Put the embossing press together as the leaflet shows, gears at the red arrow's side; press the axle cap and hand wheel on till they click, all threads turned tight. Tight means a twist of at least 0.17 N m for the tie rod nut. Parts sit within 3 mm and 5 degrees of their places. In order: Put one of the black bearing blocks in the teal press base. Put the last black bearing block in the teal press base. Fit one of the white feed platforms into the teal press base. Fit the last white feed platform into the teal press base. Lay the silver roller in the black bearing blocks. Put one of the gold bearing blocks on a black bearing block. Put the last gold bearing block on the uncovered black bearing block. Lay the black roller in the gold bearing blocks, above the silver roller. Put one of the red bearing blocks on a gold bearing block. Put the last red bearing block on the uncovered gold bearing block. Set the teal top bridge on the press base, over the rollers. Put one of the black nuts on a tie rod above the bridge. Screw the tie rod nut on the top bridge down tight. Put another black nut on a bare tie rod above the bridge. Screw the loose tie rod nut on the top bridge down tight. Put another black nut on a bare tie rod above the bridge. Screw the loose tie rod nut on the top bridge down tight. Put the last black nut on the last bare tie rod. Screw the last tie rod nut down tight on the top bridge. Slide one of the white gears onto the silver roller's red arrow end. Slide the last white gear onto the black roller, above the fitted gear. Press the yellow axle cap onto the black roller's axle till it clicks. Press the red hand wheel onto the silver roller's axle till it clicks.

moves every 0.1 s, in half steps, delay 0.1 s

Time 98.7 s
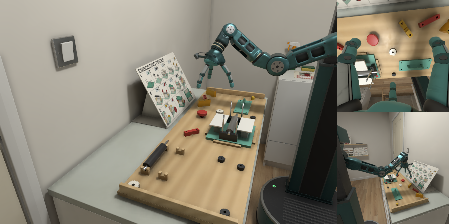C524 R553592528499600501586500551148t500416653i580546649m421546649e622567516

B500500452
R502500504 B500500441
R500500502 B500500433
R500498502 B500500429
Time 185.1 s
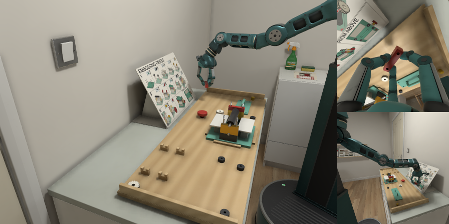C524 R552602567501600500600499496026t500486654i522512653m478513653e622534528

R500460500e500458500
R500460500e500458500
R500460500e500460500
R500462498e500462500
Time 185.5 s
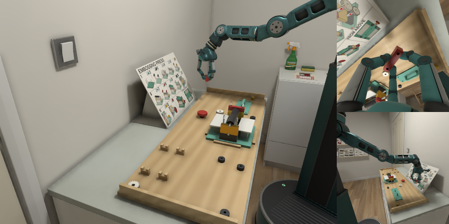C524 R552593567501600500600499496026t500486654i522512653m478513653e622525528

R500462500e500460500
R500460500e500460500
R500460500e500460500
R500464500e500460500
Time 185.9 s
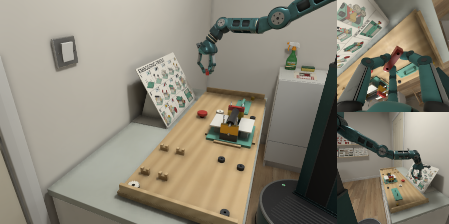C524 R552584567501600500600499496026t500486654i522512653m478513653e622516528

R500474500e498458502
R500486500e498470502
hold
hold
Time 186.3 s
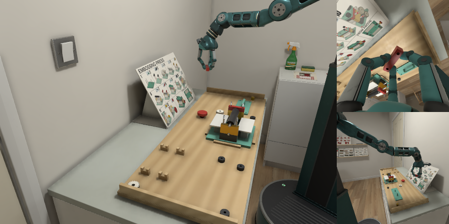C524 R552581567501600500600499496026t500486654i522512653m478513653e622510529

hold
hold
hold
B500500504
B500500515
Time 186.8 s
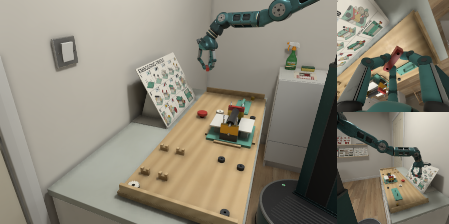C524 R551581567501600500600499497026t500486654i522512653m478513653e622510528

B500500530
R498498496 B500500545
R499498494 B500500556
B500500564
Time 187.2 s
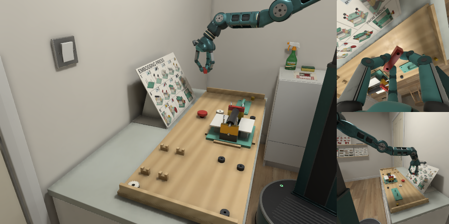C524 R544581548501600500600499509026t500486654i522512653m478513653e618511518

B500500570
B500500572
B500500569
B500500564
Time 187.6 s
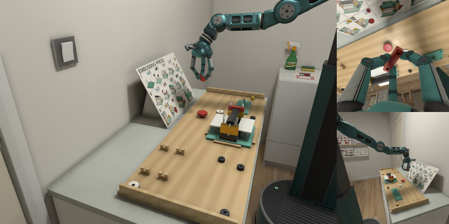C524 R537581514501600501595499530026t500486654i522512653m478513653e616511501

B500500556
B500500545
B500500531
B500500517
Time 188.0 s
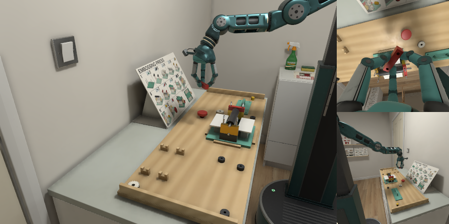C524 R536581492500600501590499543026t500486654i522512653m478513653e616511491

R499500506 B504500505
B517500499
B531500498
R497502488500500500500 B537500500
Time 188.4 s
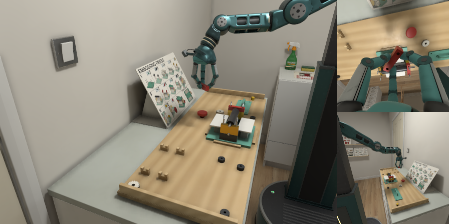C524 R534580485500600500590500544026t500486654i522512653m478513653e614510483

B533500500
B520500500
R503496508
hold
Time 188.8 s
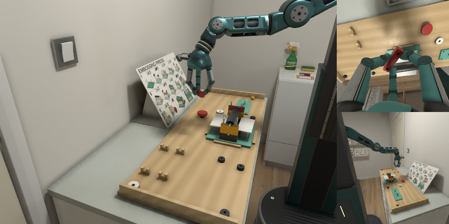C524 R529582472501600501590499544026t500486654i522512653m478513653e610511474

hold
hold
hold
hold
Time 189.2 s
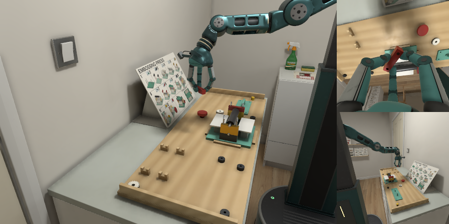C524 R530581476500600500590500544026t500486654i522512653m478513653e610511475

hold
hold
hold
R504498502500498500500
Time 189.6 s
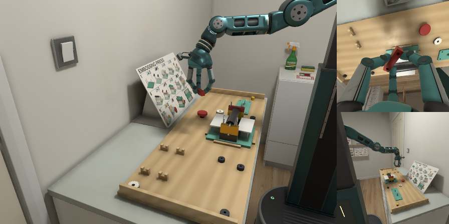C524 R530581475500600500590500544026t500486654i522512653m478513653e610511474

R513506487500490500500
R527514474500482500500
R539518468502474500500
R548518464500466500500
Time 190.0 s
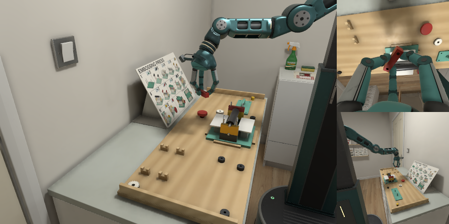C524 R535583471500600501583500555026t500486654i522512653m478513653e616519473

R552520465500464500500
R552520465500464500500
R552522463500464498500
R550522461500466498500
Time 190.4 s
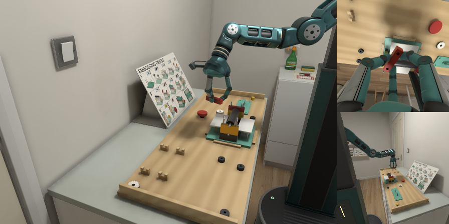C524 R547588463500600501565499576026t500486654i522512653m478513653e624528470

R550522461500466498500
R550522465500466498500
R541520472498472500500
R530520481498480500500
